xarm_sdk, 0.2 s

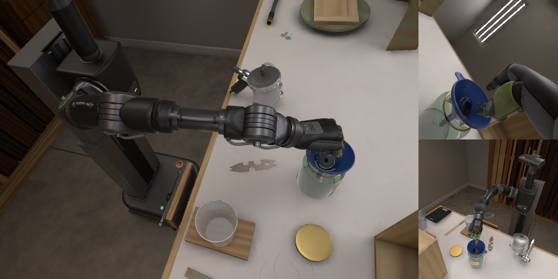R 743 -117 1116, 38 6 -92, 84 40 37, 19, tips 16 27 113, 17 75 113, 6 50 70, -12 46 64, -26 44 58. Camera 635 -498 1678, -25 50 -83, 95 29 -12
arm.set_servo_cartesian([742.7, -116.5, 1116.2, 158.3, 6.0, 113.3])
arm.set_gripper_position(197)
arm.move_thumb(16.2, 26.9, 113.4)
arm.move_index(17.5, 74.8, 113.2)
arm.move_middle(6.0, 50.1, 70.5)
arm.move_ring(-12.4, 45.9, 63.6)
arm.move_little(-25.5, 43.6, 58.0)

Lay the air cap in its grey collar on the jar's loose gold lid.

arm.set_servo_cartesian([746.0, -116.1, 1110.5, 156.6, 7.8, 115.6])
arm.set_gripper_position(146)
arm.move_thumb(16.7, 30.0, 112.9)
arm.move_index(17.9, 71.9, 113.2)
arm.move_ring(-12.4, 45.9, 63.5)
arm.move_little(-25.5, 43.6, 57.8)
